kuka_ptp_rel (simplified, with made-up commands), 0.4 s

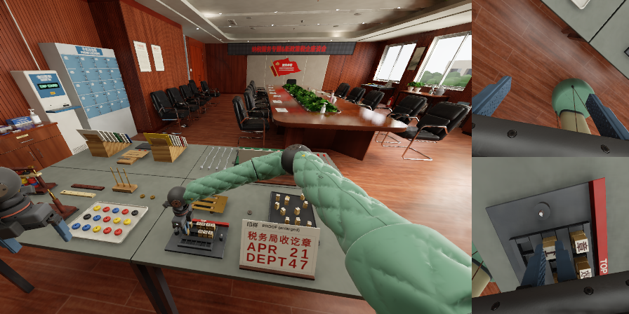R joints 84 20 -108 97 -99 71 14, 718 59 54, 0 0 -100, 91 -41 0, 15. L joints 104 78 -105 125 -89 87 -133, 593 432 293, 0 0 -100, 0 -100 0, 110. Torso joints 755. Camera 150 -21 741, 84 -25 -48, -28 -96 1

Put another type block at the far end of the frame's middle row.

R: PTP_REL {A1 -0.11, A2 0.04, A3 -0.06, A4 -0.01, A5 -0.03, A6 -0.05, A7 -0.01}
R: GRIP(30.1)
L: PTP_REL {A1 0.02, A2 -0.02, A3 0.01, A4 0.03, A5 0.00, A6 0.02, A7 0.05}
